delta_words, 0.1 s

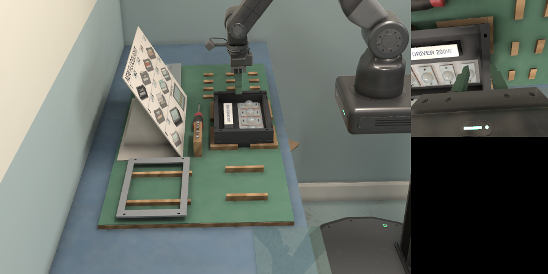R 81 840 1831, 2 100 0, 0 0 100, 40. Base. Camera 932, -1 49 87, 100 3 0

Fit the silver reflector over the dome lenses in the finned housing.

R left 41 down 1 away 41 tipaway 0 close 6 B500500500
